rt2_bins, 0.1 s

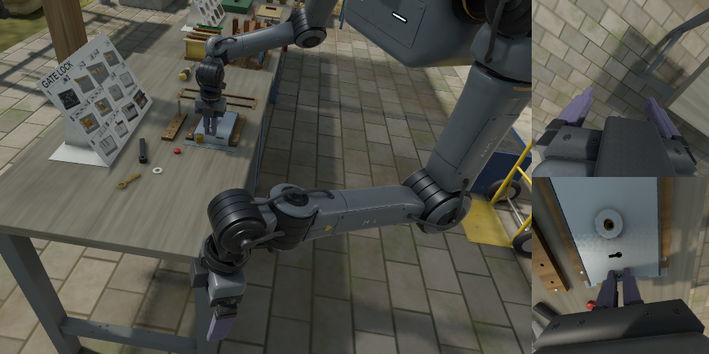R 295 -471 49, 0 0 -100, -91 42 0, 14. L 440 253 179, 18 0 -98, 0 -100 0, 94. Base. Camera 507 589 761, -29 -71 -64, -95 30 10

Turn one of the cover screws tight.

0 128 128 128 128 128 171 217 128 128 128 128 128 128 0 128 128 128
